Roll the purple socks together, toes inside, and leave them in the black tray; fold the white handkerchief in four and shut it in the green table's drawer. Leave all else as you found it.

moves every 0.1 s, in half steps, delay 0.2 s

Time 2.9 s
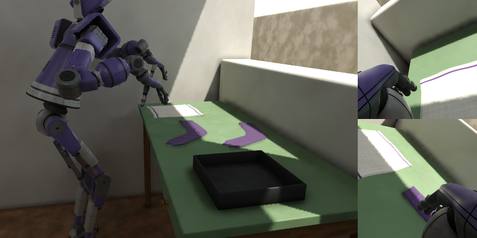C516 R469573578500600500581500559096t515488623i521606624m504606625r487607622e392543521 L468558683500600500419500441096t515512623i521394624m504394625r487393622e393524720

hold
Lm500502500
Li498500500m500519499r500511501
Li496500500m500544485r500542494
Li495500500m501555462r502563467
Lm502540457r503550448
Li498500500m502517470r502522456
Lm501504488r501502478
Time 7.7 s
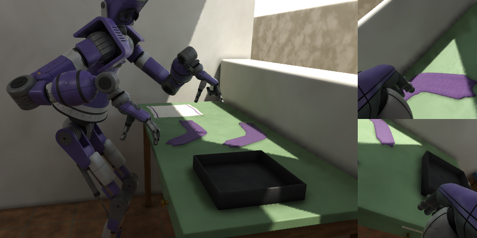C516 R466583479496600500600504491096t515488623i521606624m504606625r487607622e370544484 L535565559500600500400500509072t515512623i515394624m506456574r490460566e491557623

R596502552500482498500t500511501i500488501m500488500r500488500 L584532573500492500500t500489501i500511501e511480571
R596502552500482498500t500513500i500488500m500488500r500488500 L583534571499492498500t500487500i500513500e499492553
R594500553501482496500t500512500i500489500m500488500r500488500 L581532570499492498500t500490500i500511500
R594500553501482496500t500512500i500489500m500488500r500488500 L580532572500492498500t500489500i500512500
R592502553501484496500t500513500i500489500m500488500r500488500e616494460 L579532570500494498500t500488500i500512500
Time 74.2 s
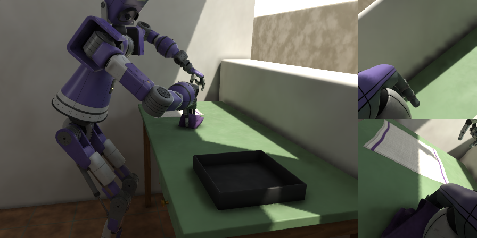C516 R512604597500600503511497599054t515512625i521582625m504582626r487582622e480555505 L531573684503600500401503488023t515480624i515427625m506457574r490459566e443487699

Rt501507499r500494500
Rt501514499i500493500m500496499
Rt501517498i500491500m500495499r500495500
Rt501515498i500491499m500494499r500496500
Rt500509498i500493499m500494499r500494500
R500496500t500503500m500495500r500493500
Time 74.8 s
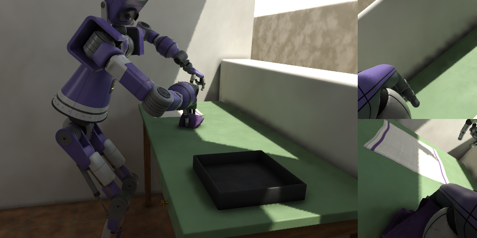C516 R512604597500600503511497599037t516524624i521575625m504578625r487577622e480555505 L531573684503600500401503488023t515480624i515427625m506457574r490459566e443487699

R500474500t499499500i500499500r500494500
R500448500t499497501m500498501r500495499
R500432500
R500430500t500497501
R502430500r500498500
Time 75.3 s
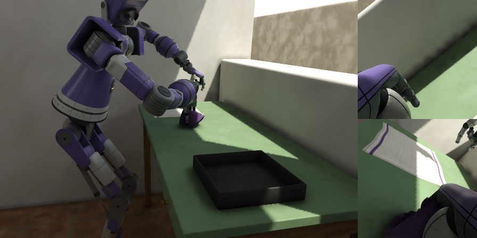C516 R512599597500600503511497599026t516529623i521570625m504571625r487568622e481553504 L531573684503600500401503488023t515480624i515427625m506457574r490459566e443487699

R500436500
R500456500i500501501
hold
Rt500499500
R500500500i500499500m500499500
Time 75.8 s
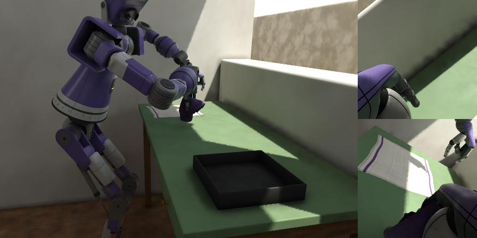C516 R512583597500600503511497599030t516526624i521570625m504571625r487566621e485547504 L531573684503600500401503488023t515480624i515427625m506457574r490459566e443487699

Rr500499500
hold
hold
hold
hold
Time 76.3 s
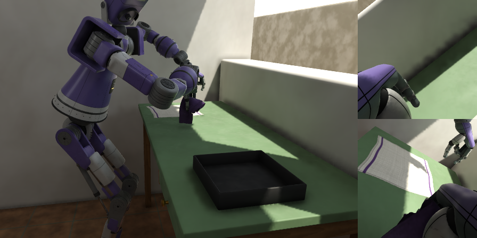C516 R512583597500600503511497599030t516525624i521570625m504570625r487565622e485547504 L531573684503600500401503488023t515480624i515427625m506457574r490459566e443487699

hold
hold
hold
hold
hold
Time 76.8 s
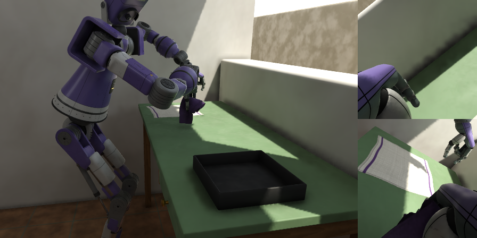C516 R512583597500600503511497599030t516525624i521570625m504570625r487565622e485547504 L531573684503600500401503488023t515480624i515427625m506457574r490459566e443487699

hold
hold
hold
hold
hold
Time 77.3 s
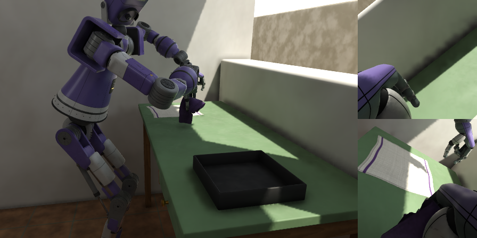C516 R512583597500600503511497599030t516525624i521570625m504570625r487565622e485547504 L531573684503600500401503488023t515480624i515427625m506457574r490459566e443487699

hold
hold
hold
hold
hold
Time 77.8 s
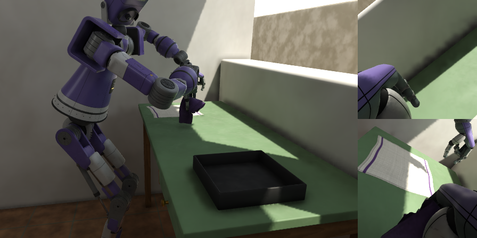C516 R512583597500600503511497599030t516525624i521570625m504570625r487565622e485547504 L531573684503600500401503488023t515480624i515427625m506457574r490459566e443487699

hold
hold
hold
hold
R502500492
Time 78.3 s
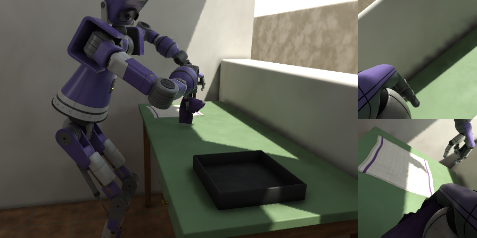C516 R512583597500600503511497599030t516525624i521570625m504570625r487565622e485547504 L531573684503600500401503488023t515480624i515427625m506457574r490459566e443487699

R511496455502512499500
R524494415503522497500
R531492388503530497500e456486406
R532492384502530499500
R531492386502530499500
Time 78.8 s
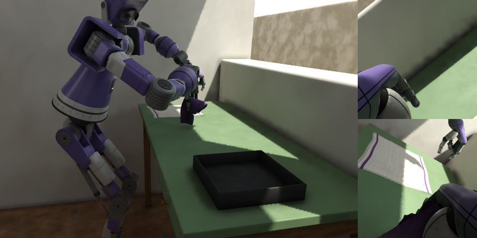C516 R515582589501600504518496598030t516525624i521570625m504570625r487565622e482547496 L531573684503600500401503488023t515480624i515427625m506457574r490459566e443487699

R530492392502528499500
R533492389502530499500
R531492388502528499500
R531492386500530498500
R531492388501530496500
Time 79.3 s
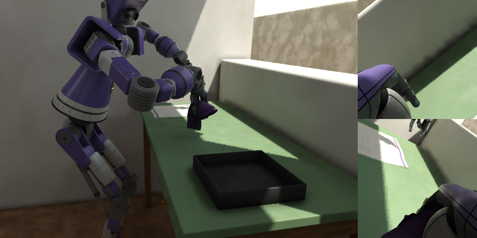C516 R523580560504600506543493590030t516525624i521570625m504570625r487565622e468542476 L531573684503600500401503488023t515480624i515427625m506457574r490459566e443487699

R532494391503528497500
R532492391502528499500e455466459
R532492391502530499500
R531492388500530498500
R530494390500528498500t499497500i500502500m500503500r500508500
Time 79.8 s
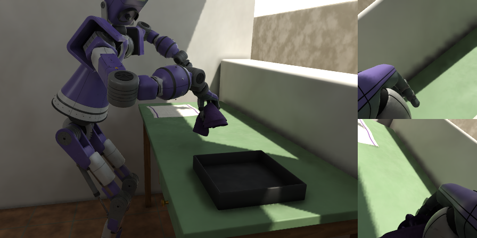C516 R531578531508599506564490576030t516525624i521570625m504570625r487565622e455536463 L531573684503600500401503488023t515480624i515427625m506457574r490459566e443487699

R531492388503530497500t499492500i500507500m500507500r500512500
R531492388503530497500r500510500
R531492388502530499500r500506500
R532492391500528498500r500502500
R533494389500530498500
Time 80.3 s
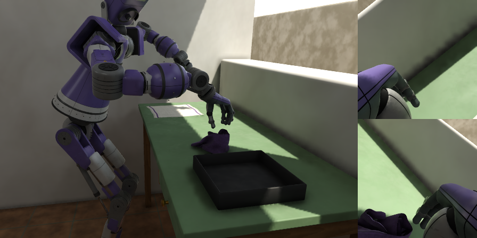C516 R540575499512599506583487554043t514518624i521576625m504576625r487576622e445529456 L531573684503600500401503488023t515480624i515427625m506457574r490459566e443487699

R531492386501530496500
R531492386503530497500e502490499
R531492388503530497500
R530492398500528498500
R519496435500518498500
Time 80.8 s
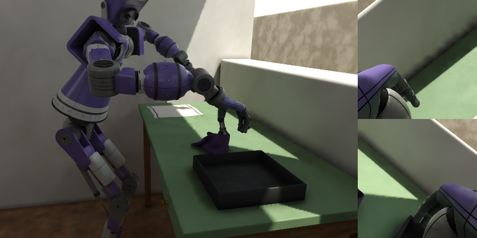C516 R547574474515599505593484533045t514517624i521577625m504577625r487577622e445527456 L531573684503600500401503488023t515480624i515427625m506457574r490459566e443487699

hold
R500500498
hold
R500506494500500502500
R500524461498500508500
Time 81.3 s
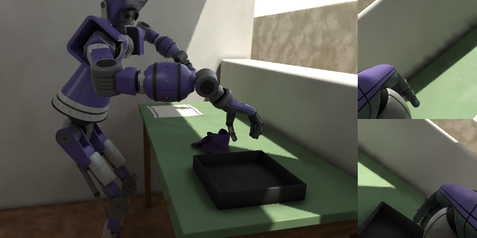C516 R551572459517598504596483520045t514517624i521577625m504577625r487577622e447527457 L531573684503600500401503488023t515480624i515427625m506457574r490459566e443487699

R500546430497500512500
R500566434497500512500
R501578457498500510500
R500580484498500508500
R499582496496500507500
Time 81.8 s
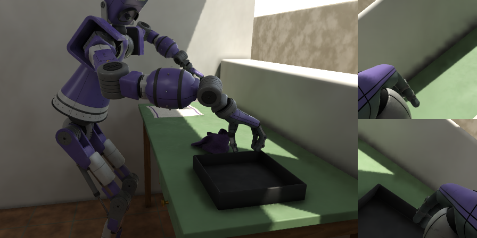C516 R551583448510600503597490520045t514517624i521577625m504577625r487577622e454532461 L531573684503600501401503488023t515480624i515427625m506457574r490459566e443487699

R502570500496500507500
R502552500498500508500
R502526500
R500510500
hold
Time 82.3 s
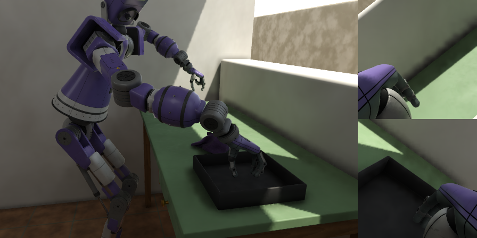C516 R551599447503600501598496521045t514517624i521577625m504577625r487577622e460537466 L531573684503600501401503488023t515480624i515427625m506457574r490459566e443487699

hold
hold
hold
R500498498
hold
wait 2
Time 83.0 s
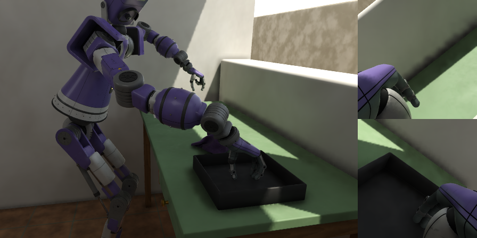C516 R551600446503600501598497521045t514517624i521577625m504577625r487577622e461537467 L531573684503600500401503488023t515480624i515427625m506457574r490459566e443487699

Rt501497500i500503500m500503500r500503500
hold
hold
hold
Rt500497500i500503500m500503500r500503500
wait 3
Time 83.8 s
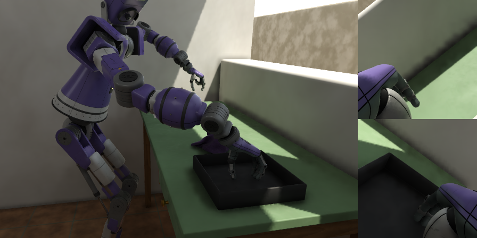C516 R551600446503600501598497521053t515513624i521581625m504581625r487582622e461537467 L531573684503600500401503488023t515480624i515427625m506457574r490459566e443487699

Rt500497500i500503500m500503500r500503500
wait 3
Rt500496500i500503500m500503500r500503500
hold
hold
Rt500499500
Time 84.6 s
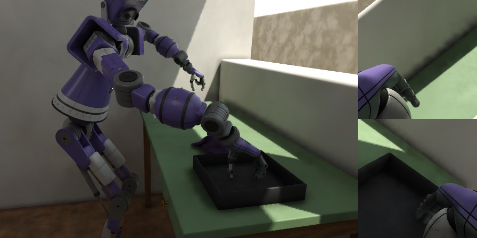C516 R551600446503600501598497521064t515507624i521586626m504586625r487587622e461537467 L531573684503600500401503488023t515480624i515427625m506457574r490459566e443487699

Rt500497500i500503500m500503500r500503500
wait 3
Rt500497500i500503500m500503500r500503500
hold
hold
Rm500501500
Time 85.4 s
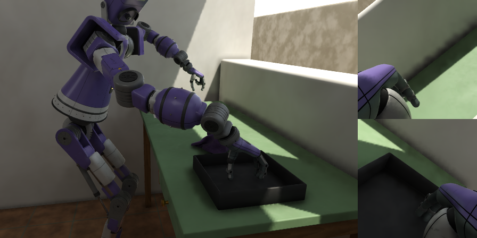C516 R551600446503600501598497521075t515502624i521592626m504592625r487592622e461537467 L531573684503600500401503488023t515480624i515427625m506457574r490459566e443487699

R500488500t500497500i500503500m500503500r500503500
R500466500m500503500
R500446500t500496500i500504500m500504500r500504500e485472478
R500442500t500497500i500503500m500504500r500504500
R498444501t500496500i500504500m500504500r500504500
R495446505500500500500t500496500i500503500m500504500r500504500
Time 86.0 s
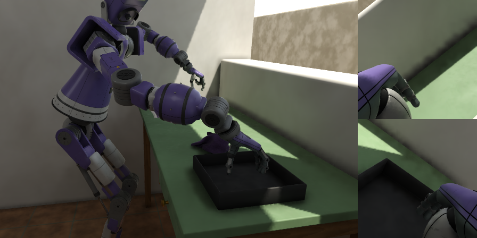C516 R551594446503600501598497521084t515497624i521596626m504596625r487596622e459534465 L531573684503600501401503488023t515480624i515427625m506457574r490459566e443487699

R482450512499504498500i500502500
R465456524500510492500
R450462535503514488500
R441466543503516486500
R440468547503516488500
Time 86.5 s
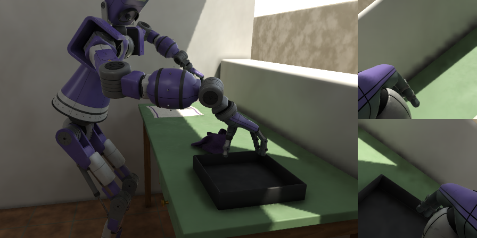C516 R548581449505600500598495517094t515492624i521601626m504601625r487602622e450528458 L531573684503600500401503488023t515480624i515427625m506457574r490459566e443487699

R440470549503516488500
R453476539502512490500
R473488524
hold
hold
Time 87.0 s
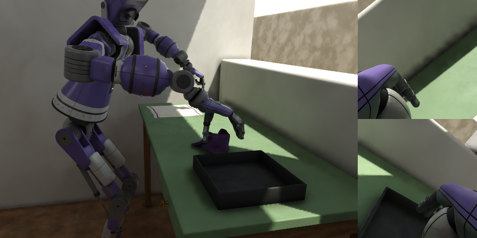C516 R533573459517599499599483504094t515492624i521601626m504601625r487602622e429516451 L531573684503600500401503488023t515480624i515427625m506457574r490459566e443487699

R502500500502500500500
R497500518502492500500
R489500549500480502500
R485502575499470504500
R485502583499466506500
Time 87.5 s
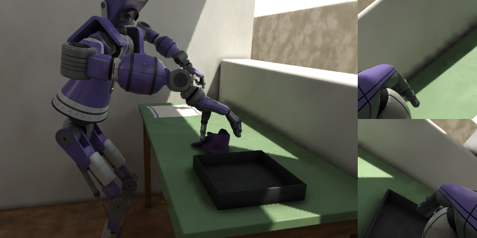C516 R532572462517599501598483505094t515492624i521601626m504601625r487602622e428515450 L531573684503600500401503488023t515480624i515427625m506457574r490459566e443487699

R484502585499464506500
R484502585499466506500
R484502585499466504500
R485502583499466504500
R483502582499466504500
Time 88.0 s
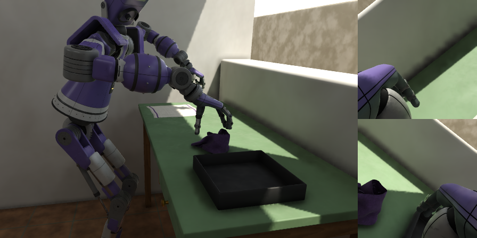C516 R528573484511599504593488536094t515492624i521601626m504601625r487602622e431518451 L531573684503600501401503488023t515480624i515427625m506457574r490459566e443487699

R482502584499466506500e529518507
R487502565499472504500
R495500534
R498502508
hold
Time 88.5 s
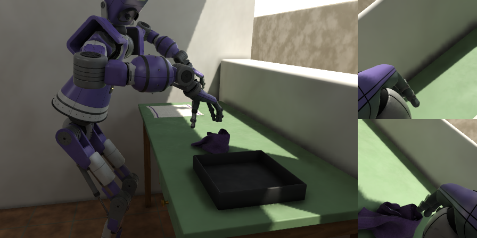C516 R524573503507600504580491559094t515492624i521601626m504601625r487602622e436522453 L531573684503600500401503488023t515480624i515427625m506457574r490459566e443487699

hold
R519502499513500512500t500499500i500501500m500501500r500501500
R537502499526500521500i500502500m500502500r500502500
R548502500531500524500t500499500
R548502500531500524500t500499500i500501500m500502500r501502500
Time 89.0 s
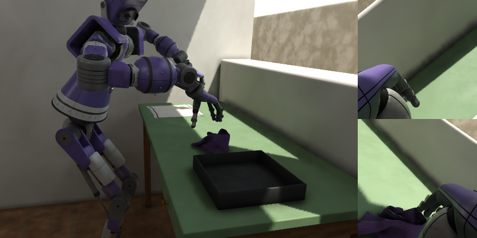C516 R526574504502599510580492559095t515491624i521602625m504602625r487602622e438523453 L531573684503600500401503488023t515480624i515427625m506457574r490459566e443487699

R543502501531500524500
R543502501533500525500t500498499i500503499m500502500r500502500
R544504499531500524500r500501500
R546504499531500524500r500501500
R546506499531500524500i500501500m500501500
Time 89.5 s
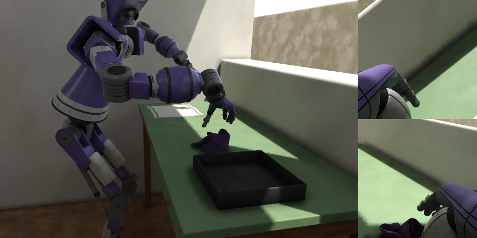C516 R537574505479589540582494558096t515490623i521604625m504605625r488606622e456534463 L531573684503600501401503488023t515480624i515427625m506457574r490459566e443487699

R543510501531500524500
R534522505526500521500t500499500i500501500m500501500r500501500
R523538508519502515500m500501500
R507562514510502509500
R493578519
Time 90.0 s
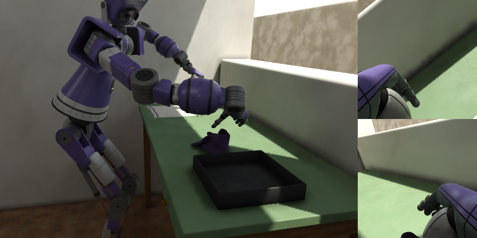C516 R546577507463572559582495557096t515488623i521605624m504606625r488607622e472536475 L531573684503600501401503488023t515480624i515427625m506457574r490459566e443487699

R486574523
R483556525
R482542528
R485532525e481518493
R492520516e489508493
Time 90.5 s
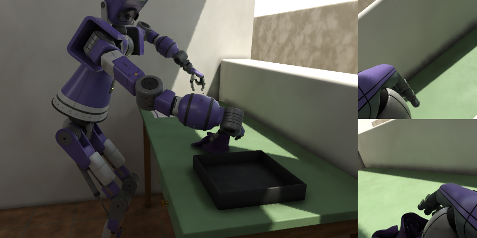C516 R544593512462569561583495556096t515488623i521606624m504606625r488607622e475543482 L531573684503600500401503488023t515480624i515427625m506457574r490459566e443487699

R497508505
hold
hold
hold
hold
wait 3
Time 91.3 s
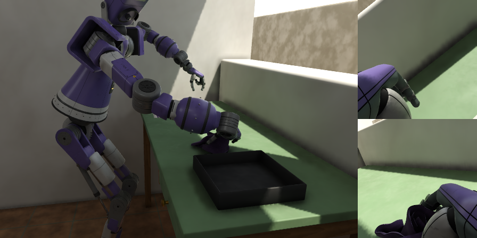C516 R542596515462569561583495556096t515488623i521606624m504606625r488607622e472546481 L531573684503600500401503488023t515480624i515427625m506457574r490459566e443487699

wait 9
Rt500503501i500497501m500497500r500497500
hold
Rt500505501i500495501m500499500r500499500
Rr500496500
Rt500507502i500496501m500498500
Rt500501500i500499500m500499500r500499500
Rt500501500r500498500
Rt500508501i500496501m500499500r500496500
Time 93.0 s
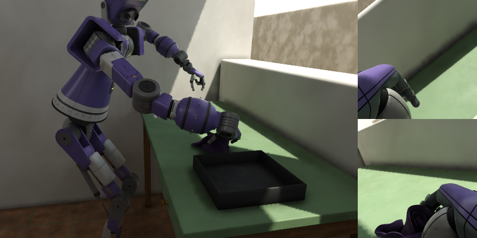C516 R542596515462569561583495556090t515496625i521599626m504603625r488601622e472546481 L531573684503600500401503488023t515480624i515427625m506457574r490459566e443487699

Rt500501500i500498500m500496500r500497500
Rm500495500r500498500
Rt500498499i500502499m500499500r500498500
Rt501511501i500495501m500498500r500496500
Rt500501500i500498500m500497500r500498500
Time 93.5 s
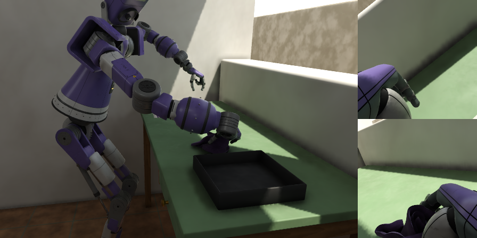C516 R542596515462569561583495556086t515497625i521597626m504599625r488598622e472546481 L531573684503600500401503488023t515480624i515427625m506457574r490459566e443487699

Rt500500499i500497500m500495500r500498500
Rt500500499i500501500m500499500r500497500
Rt500497499i500501499m500499500r500499500
Rt500503500i500498500m500498500r500497500
Rt500511501i500493500m500495500r500496500
Rt500502500i500498500m500497500r500498500
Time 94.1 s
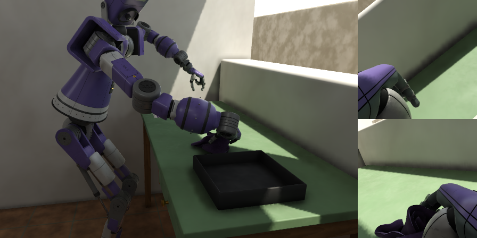C516 R542596515462569561583495556079t515501625i521595626m504596625r488593622e472546481 L531573684503600500401503488023t515480624i515427625m506457574r490459566e443487699

Rt500505500i500498500m500498500r500497500
Rt500497499m500498500
Rt500499500i500500499m500499500r500496500
Rt500507500i500495500m500497500r500496500
Rt500501500i500498500m500497500r499500500
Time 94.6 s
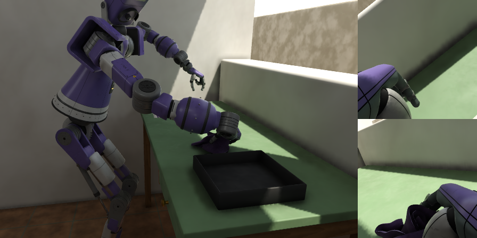C516 R542596515462569561583495556069t515507625i521590626m504591625r488589622e472546481 L531573684503600500401503488023t515480624i515427625m506457574r490459566e443487699

Rt500506500i500497501r500498500
Rt500514499i500492500m500495500r500496500
Rt501524497i500486499m500492499
Rt501521496i500487498m500491499r500495500
Rt501512497i500491498m500491499r500493500
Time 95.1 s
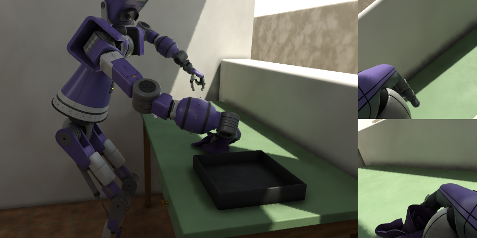C516 R542596515462569561583495556051t515518624i521582626m504586625r488584622e472546481 L531573684503600500401503488023t515480624i515427625m506457574r490459566e443487699

Rt500501500i500497500m500496500r500495500
Rt499488502i500504501m500501500r499500500
Rt499481503i500509501m500505501r500504500
Rt499483502i500509501r500505500
Rr500503500
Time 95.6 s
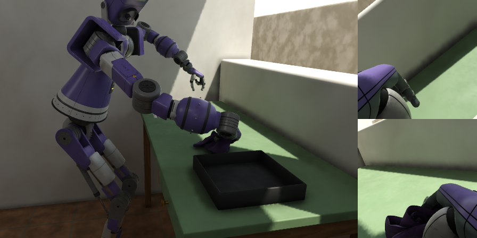C516 R542596515462569561583495556031t516529622i521573625m504577624r488578622e472546481 L531573684503600500401503488023t515480624i515427625m506457574r490459566e443487699

Ri500502500
Rt500498500
Rt500502500i500498500m500498500r500498500
Rt500505500m500499500r500494500
Rt500501500i500499500r500499500
Rt500504500i500497500m500498500r500496500
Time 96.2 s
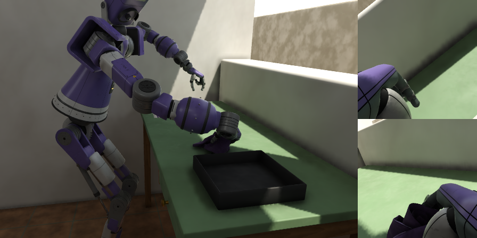C516 R542596515462569561583495556052t515513624i521581625m504581625r487581622e472546481 L531573684503600500401503488023t515480624i515427625m506457574r490459566e443487699

Rt500501500i500498500r500498500
Ri500499500m500499500r500495500
Rt501509499i500495500m500497500r500496500
Rt500501500i500498500r500500499
Rt500507499i500495499r500497500
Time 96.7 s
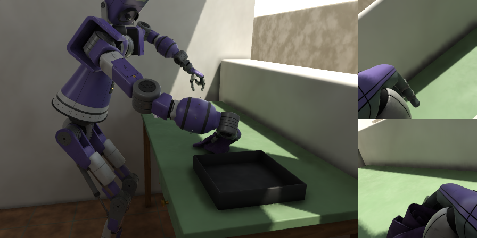C516 R542596515462569561583495556046t515517624i521578626m504579625r487575622e472546481 L531573684503600500401503488023t515480624i515427625m506457574r490459566e443487699

Rt500499500i500498500r500499500
Rt500501500m500499500r500497500
Rt500509498i500494499m500496499r500496500
Rt501519496i500489498m500494499
Rt502523493i500486497m500492498r500497500
Rt502518494i500489497m500492498r500496500
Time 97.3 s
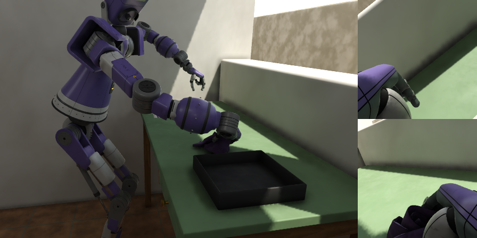C516 R542596515462569561583495556035t515524624i521572625m504575625r487572621e472546481 L531573684503600500401503488023t515480624i515427625m506457574r490459566e443487699

Rt502513496i499491498m500493499r500495500
Ri499491498
Rt502512496i499490498m500495500r500496500
Rt502514495i500488497m500494499r500496500
hold
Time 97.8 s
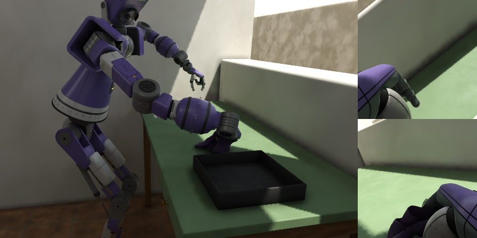C516 R542596515462569561583495556011t516539621i521564624m504566624r487565622e472546481 L531573684503600500401503488023t515480624i515427625m506457574r490459566e443487699

Rt502515494i500488496m500494498r500497500
Rt502516494i499488496
Rr500498500
Ri499487496m500494498
Rt502517493r500498500
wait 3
R500474502487498493500m501494498
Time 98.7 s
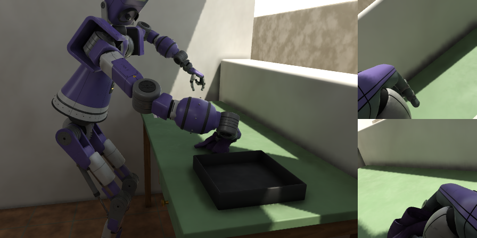C516 R542596515462569561583495556010t516538622i520562625m504563624r487560622e472546481 L531573684503600500401503488023t515480624i515427625m506457574r490459566e443487699

R499448504473498483500
R497434503466498479500t502518493i500486496
R495442505466498479500m500494498
R499448504467498477500r500498500
R498462501469498477500m500493498
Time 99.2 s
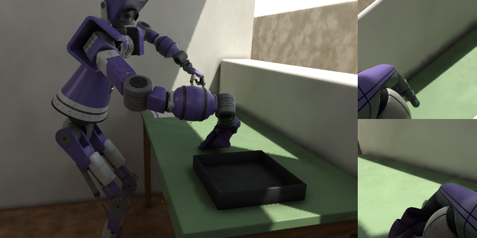C516 R542587515470583547582497558010t516538622i521562625m505563624r487560622e466542473 L531573684503600500401503488023t515480624i515427625m506457574r490459566e443487699

R500472498469500477500t502517493
R501480496469500477500t501516494i499488496m500494498
R501484496467500477500t501515495r500498499
R501486496467500477500t501514495i500489496m500495498
R500488498469500477500t501513496i500490497
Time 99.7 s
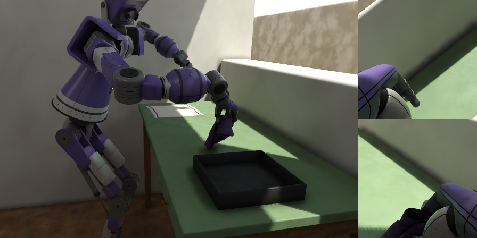C516 R543579514490598517581498559010t516537623i520561625m504562625r487558622e460533464 L531573684503600500401503488023t515480624i515427625m506457574r490459566e443487699

R500488498469500477500t501512496m500496499
R501488496467500477500t501512496i499491497
R501486496467500477500t501511497
R501488496469500477500t501510497i500492498e497490495
R501488496469500477500t500509497
